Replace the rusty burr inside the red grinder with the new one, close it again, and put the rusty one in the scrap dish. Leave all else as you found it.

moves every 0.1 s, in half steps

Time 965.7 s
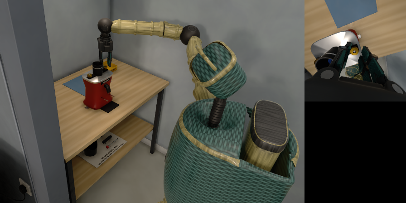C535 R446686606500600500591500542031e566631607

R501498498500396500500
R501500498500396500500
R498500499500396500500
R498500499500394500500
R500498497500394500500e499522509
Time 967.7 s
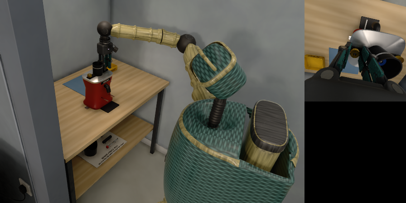C535 R446690605500600500437500422025e565647613

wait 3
R500500497500500500492
hold
hold
R501500498500544500500
R501500498500588500500e500498500
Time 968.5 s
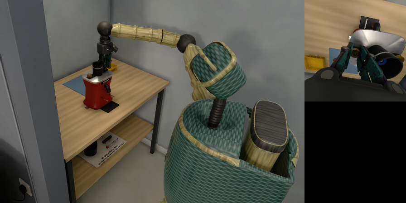C535 R446690605500600500435500424022e565646613

R501500498501604498500
R501500498501606498500
R500500497500606500500
R500500497500606500500
R501500498501608498500
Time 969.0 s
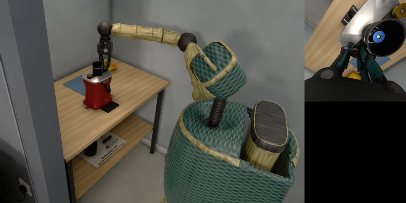C535 R446690605500600500402500520022e565644612

R501500498501608498500
R501500498500606500500
R501500498500606500500e500492497
R501500498501606498500
R501500498500606500500
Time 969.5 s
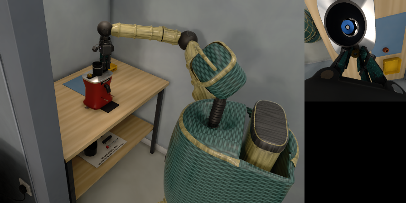C535 R446690605500600500463500593022e566640611

R500500497500606500500
R501500498501606498500
R501500498500606500500
R501500498500606500500e501488496
R501500498500606500500
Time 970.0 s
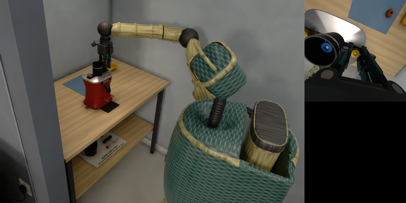C535 R446690605499600500557500582022e566636609

R501500498500606500500
R501500498500608500500
R501500498500608500500
R501500498500606500500
R501500498500606500500e499484492
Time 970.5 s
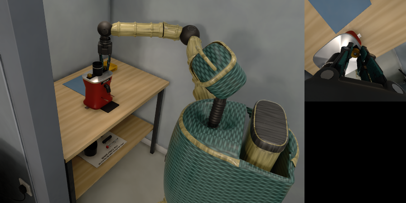C535 R446690605500600500600500497022e566630607

R501500498500606500500
R501500498500606500500
R501500498500606500500
R501500498500590500500
R501500498500568500510
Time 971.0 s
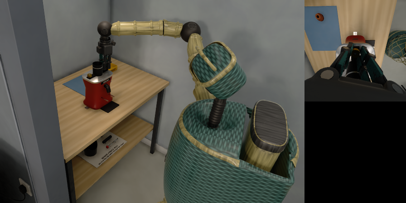C535 R446690605500600500557500418022e566625604

R501500498500540500509e498496499
hold
hold
R498496499500498500500
R500486500500476500500
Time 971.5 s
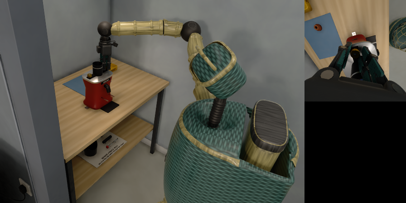C535 R446690605500600500542500409031e566624604

R502476501500448500500
R502480501500424500500
R500488500500406500500
R500494500501398498500
R500496500500396500500
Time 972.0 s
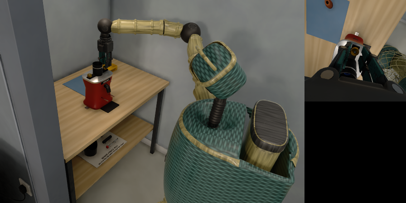C535 R446686606500600500587500450031e566627605

R501498498500394500500
R501500498500394500500e501528513
R500500497500396500500
R500500500500396500500
R501500498500396500500
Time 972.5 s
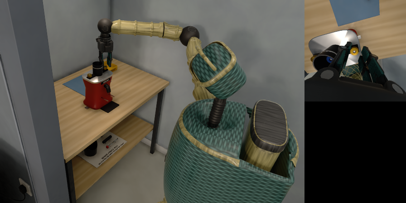C535 R446686606500600500590500544031e566633608

R500498497500396500500
R498500499500394500500
R500500500500394500500
R501498498500396500500
R501498498500396500500
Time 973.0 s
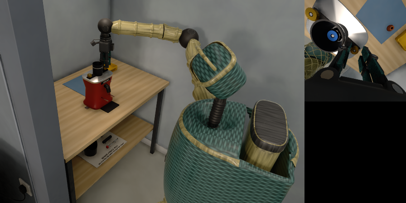C535 R446686606500600500505500600031e566637610

R498500499500396500500e497520508
R498500499500396500500
R501500498500394500500
R501498498500394500500
R500498497500396500500
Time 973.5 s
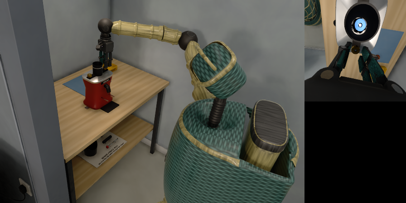C535 R446686606500600500420500560031e566641611

R498500499500396500500
R500502497500396500500
R500504497501396498500e494518505
R498512496501394498500
R496522495500394500500
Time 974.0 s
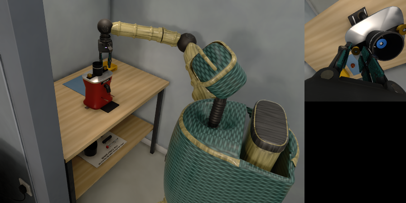C535 R446687606500600500405500467031e565645613

R499520494500408500500
R501512491500426500484
R501500496500454500500
R501498498500480500500
hold
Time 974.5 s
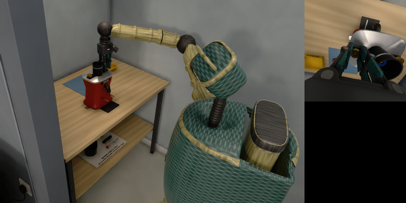C535 R446690605500600500438500422023e565647613

hold
R498498499500500500492
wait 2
R498498499500544500500
R498498499500588500500
R498498499500606500500
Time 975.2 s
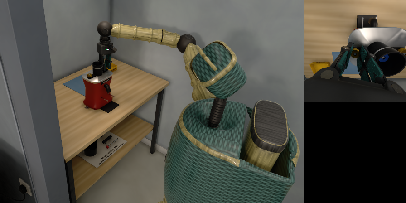C535 R446690605500600500423500436022e565646613

R500498500503608500500e501496498
R500498500501608498500
R500498500500608500500
R500498500500606500500
R500498500501606498500
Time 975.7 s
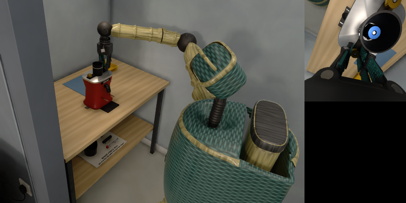C535 R446690605500600499408500539022e565644612

R501498498501608498500
R501498498501608498500
R501498498501606498500
R501498498501606498500
R501498498501606498500
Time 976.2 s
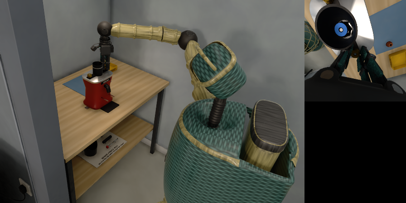C535 R446690605500600499472500596022e565640611

R501498498501606498500e501490496
R501498498501606498500
R501498498500606500500
R501498498500606500500
R501498498501606498500
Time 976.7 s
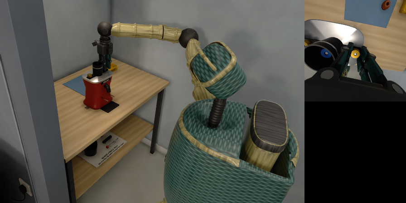C535 R446690605500600499565501576022e566636609

R501498498501606498500
R501498498501606498500
R501498498501608498500e500484493
R501498498501608498500
R501498498501606498500
